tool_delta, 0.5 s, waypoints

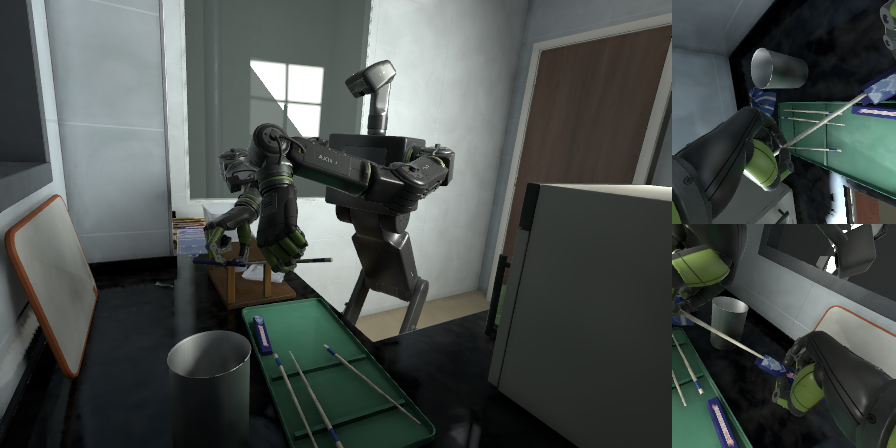R -200 251 636, 7 90 -42, -55 -32 -77, 8, tips 17 30 107, 18 62 108, 6 45 62, -11 42 56, -22 41 51. L -51 212 559, 56 82 15, 26 -34 90, 0, tips 18 -37 106, 19 -53 108, 7 -45 63, -10 -43 56, -22 -42 51. Base. Camera 1214, 2 23 97, 100 -7 0

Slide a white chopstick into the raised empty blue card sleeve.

R500500500500501501492t500506497i501494497m500500500r500500500l501499501 L543505492501502501500t501495497i501505496m500500500r500500500l501501501 B500500500
